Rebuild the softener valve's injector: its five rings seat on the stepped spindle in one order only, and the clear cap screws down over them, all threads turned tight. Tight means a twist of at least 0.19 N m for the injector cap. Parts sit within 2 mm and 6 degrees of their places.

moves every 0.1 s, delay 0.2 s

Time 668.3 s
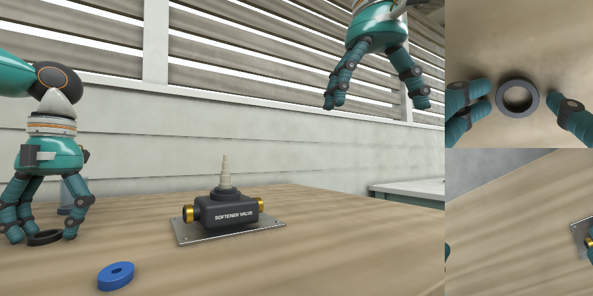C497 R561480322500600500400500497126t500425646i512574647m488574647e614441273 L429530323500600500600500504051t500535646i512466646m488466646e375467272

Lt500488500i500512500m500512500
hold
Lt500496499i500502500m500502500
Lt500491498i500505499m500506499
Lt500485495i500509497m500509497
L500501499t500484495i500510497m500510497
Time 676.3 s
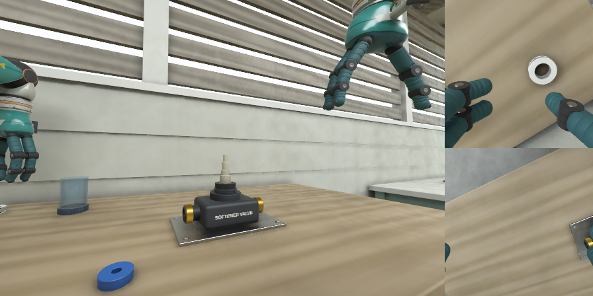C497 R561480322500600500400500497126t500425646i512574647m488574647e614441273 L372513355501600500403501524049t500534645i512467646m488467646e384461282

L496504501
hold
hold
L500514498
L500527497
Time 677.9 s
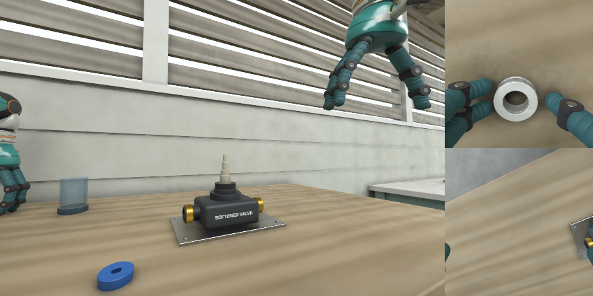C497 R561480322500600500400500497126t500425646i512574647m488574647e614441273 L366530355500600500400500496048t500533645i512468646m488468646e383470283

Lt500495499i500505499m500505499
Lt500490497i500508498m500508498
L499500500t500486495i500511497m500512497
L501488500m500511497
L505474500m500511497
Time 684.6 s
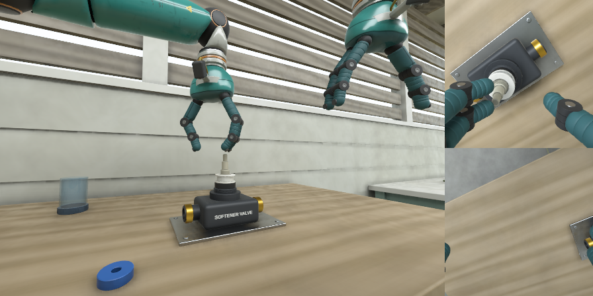C497 R561480322500600500400500497126t500425646i512574647m488574647e614441273 L490494338500600501404500527046t500532645i512469646m488469647e427446299

L449506487
L449507487
L450509487
L450509487
L450510487
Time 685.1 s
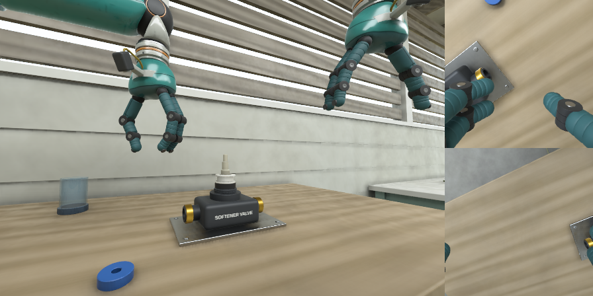C497 R561481322500600500400500497126t500425646i512574647m488574647e614441273 L463496331500600500404500527046t500532645i512469646m488469647e401447289

L450511487
L451512487
L451513487
L451514488e473506466
L451514488e477504466
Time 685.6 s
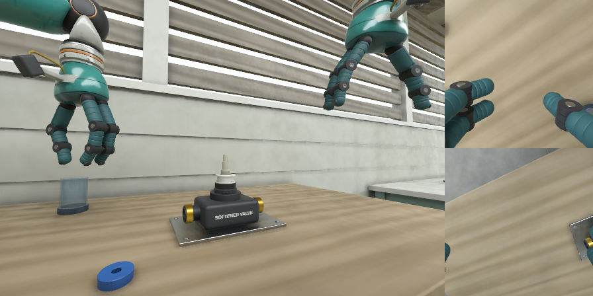C497 R561480322500600500400500497126t500425646i512574647m488574647e614441273 L436502324500600501404500527046t500532645i512469646m488469647e381451274

L451515487e479505465
L451516487
L453517488
L455519488
L464519490
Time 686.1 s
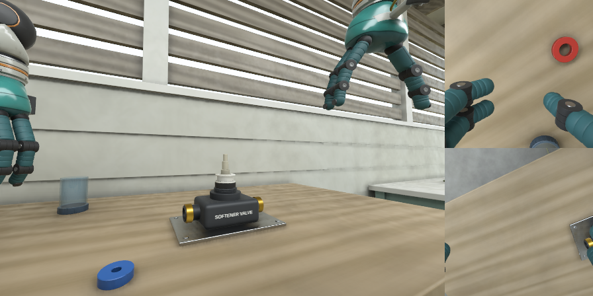C497 R561480322500600500400500497126t500425646i512574647m488574647e614441273 L409510317500600500404500527046t500532645i512469646m488469647e368454256

L475516494
L487509497
L496503499
hold
hold
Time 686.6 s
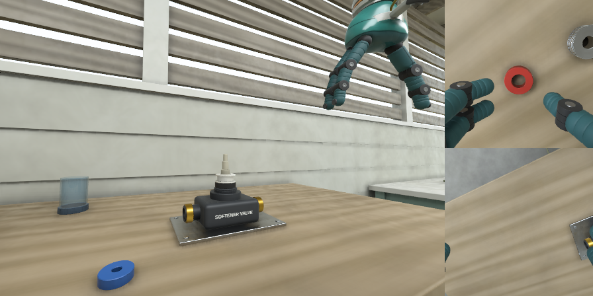C497 R561480322500600500400500497126t500425646i512574647m488574647e614441273 L393518313500600500404500527046t500532645i512469646m488469647e364456245

L500515501
L499529502
L499529501
L499521500
L500514500
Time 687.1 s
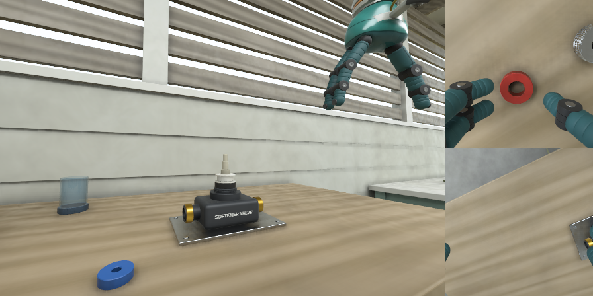C497 R561480322500600500400500497126t500425646i512574647m488574647e614441273 L392526314500600500404500527046t500532645i512469646m488469647e364457246

L500508500
hold
L500503500
Lt500497501i500503501m500503501
Lt500489501i500511501m500511501
Lt500494500i500504500m500504500
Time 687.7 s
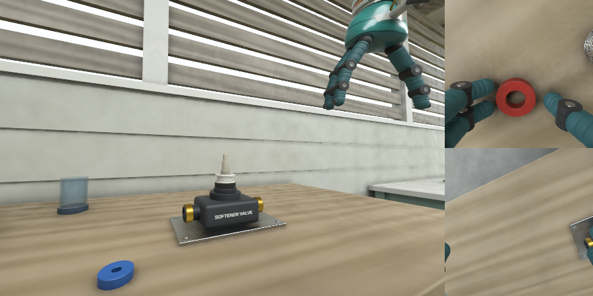C497 R561480322500600500400500497126t500425646i512574647m488574647e614441273 L392530314500600500404500527045t500532645i512469646m488469646e364459247

Lt500493499i500506499m500506499
Lt500488496i500511497m500511497
Lt500484495i500514497m500514497
L501501500i500511497
L508492502
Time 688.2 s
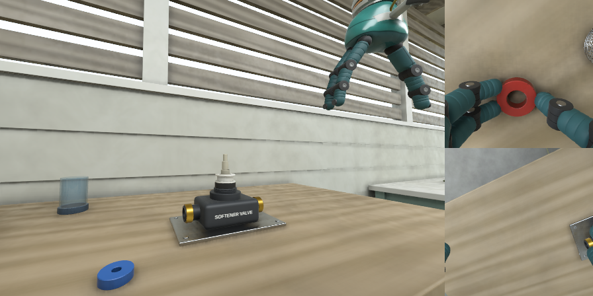C497 R561480322500600500400500497126t500425646i512574647m488574647e614441273 L392530314500600500404500527029t500523645i512477646m488476646e364458247

L518481505
L531472510t500489496i500508498m500510497e507493517
L542470513t500491498i500506499m500509498e512492527
L547472514e515493532
L548475514t500491497e518493534
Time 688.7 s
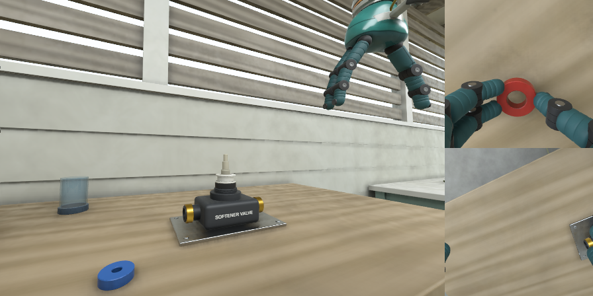C497 R561480322500600500400500497126t500425646i512574647m488574647e614441273 L402522317500600500404500527028t500522645i512479646m488477646e365457251

L549476515
L550478515
L551479515
L551479515
L551480515
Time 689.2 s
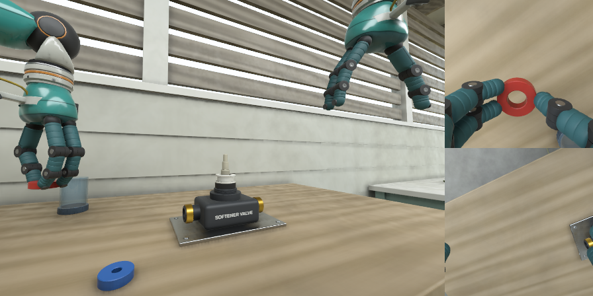C497 R561480322500600500400500497126t500425646i512574647m488574647e614441273 L429509324500600500404500527028t500523645i512479646m488477647e376453269

L551481515e538487530
L551482515
L552482515
L552484515
L552485516
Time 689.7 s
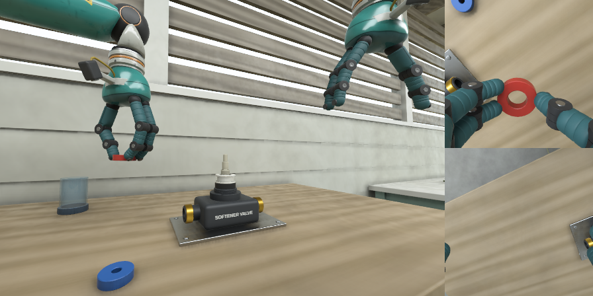C497 R561480322500600500400500497126t500425646i512574647m488574647e614441273 L456498332500600500404500527028t500523645i512478646m488477647e395448286

L552487516
L553488515
L553490515t500489497i500507498m500510497
L551494515t500488496i500508497m500511497
L541502512501500500500t500486495i500510497m500512496
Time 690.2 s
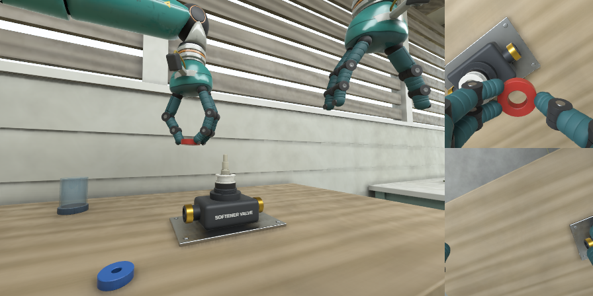C497 R561480322500600500400500497126t500425646i512574647m488574647e614441273 L485491340500600499404500527028t500523645i512478646m488477647e422445297

L528509508
L513508504t500489496i500507498m500510497
Lt500491497i500506498m500508497
hold
hold
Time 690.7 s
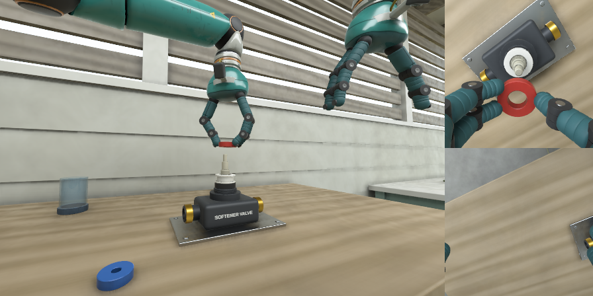C497 R561480322500600500400500497126t500425646i512574647m488574647e614441273 L500493345500600500404500527028t500523645i512479646m488477646e443447300

L499500494m500508498
L497502489
L496507488
L497513491
L499517496
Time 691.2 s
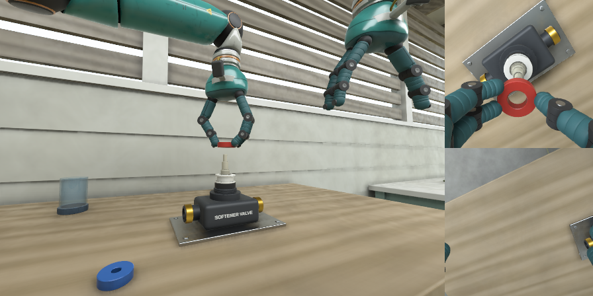C497 R561480322500600500400500497126t500425646i512574647m488574647e614441273 L500493342500600500404500527028t500523645i512478646m488477646e440446300

L500519499
L500517500
L500514499
L500511499
L500509500
